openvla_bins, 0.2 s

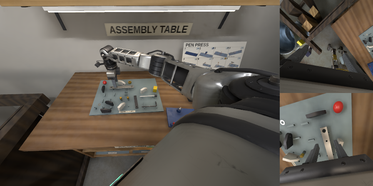R -167 -70 640, 0 67 74, -6 -74 67, 48. L -529 56 77, 0 67 74, 79 -46 41, 110. Base. Head -38 48. Camera 1345, 0 -67 -74

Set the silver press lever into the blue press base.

128 137 140 128 128 128 110 128 128 128 128 128 128 255 128 128 128 128 128
